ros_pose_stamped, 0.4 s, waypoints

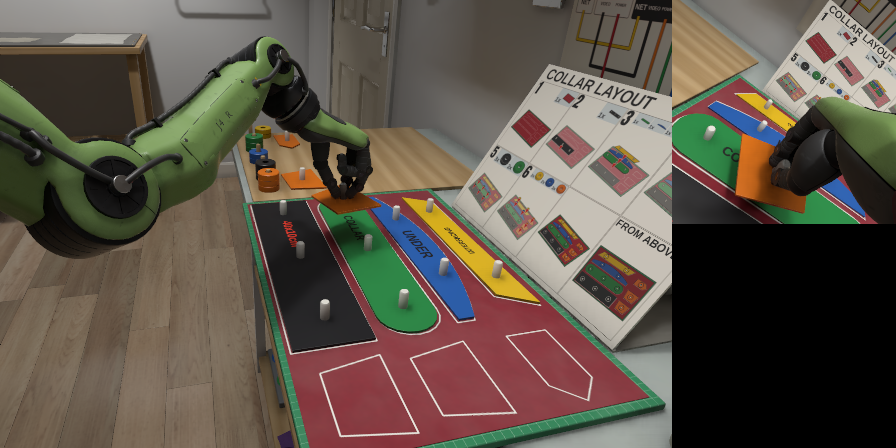R 579 -487 100, 7 -9 -99, 59 -80 11, 3, tips 15 36 125, 25 53 126, 6 56 126, -10 41 58. Base. Camera -102 -671 397, 86 24 -45, 29 -96 3
pose: {position: {x: 0.5793, y: -0.4866, z: 0.0997}, orientation: {x: 0.948, y: 0.312, z: 0.022, w: 0.053}}
gripper: {position: 0.0028}
thumb: {thumb_x: 0.0148, thumb_y: 0.0365, thumb_z: 0.1245}
index: {index_x: 0.0245, index_y: 0.0530, index_z: 0.1264}
middle: {middle_x: 0.0061, middle_y: 0.0556, middle_z: 0.1259}
ring: {ring_x: -0.0100, ring_y: 0.0415, ring_z: 0.0584}
base: {forward: 0.0000, left: 0.0000, turn_left: 0.000}

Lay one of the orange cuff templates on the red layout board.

pose: {position: {x: 0.5798, y: -0.4859, z: 0.1000}, orientation: {x: 0.948, y: 0.312, z: 0.022, w: 0.053}}
gripper: {position: 0.0000}
thumb: {thumb_x: 0.0158, thumb_y: 0.0446, thumb_z: 0.1226}
index: {index_x: 0.0232, index_y: 0.0485, index_z: 0.1250}
middle: {middle_x: 0.0059, middle_y: 0.0512, middle_z: 0.1240}
ring: {ring_x: -0.0100, ring_y: 0.0415, ring_z: 0.0583}
base: {forward: -0.1033, left: 0.0090, turn_left: -0.184}
